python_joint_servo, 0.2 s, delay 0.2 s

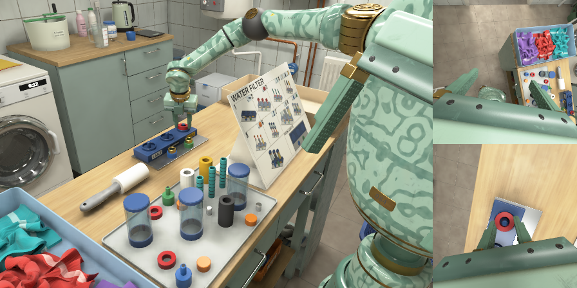R joints 85 74 -124 60 -101 66 -89, 337 -685 60, -11 -19 -98, -85 52 0, 37. L joints 124 46 -93 113 128 -103 109, 466 177 443, 41 -7 -91, 13 -98 13, 110. Torso joints 418. Base. Camera 670 315 598, -37 -78 -51, -91 41 3
right.servo_j([1.487, 1.295, -2.156, 1.044, -1.769, 1.159, -1.555])
right.gripper.move(0.037)
left.servo_j([2.156, 0.798, -1.624, 1.967, 2.226, -1.802, 1.899])
left.gripper.move(0.110)
torso.move(0.418)
base.move(0.000, 0.000, 0.000)

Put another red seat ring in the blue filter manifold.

right.servo_j([1.489, 1.295, -2.157, 1.045, -1.772, 1.161, -1.554])
right.gripper.move(0.050)
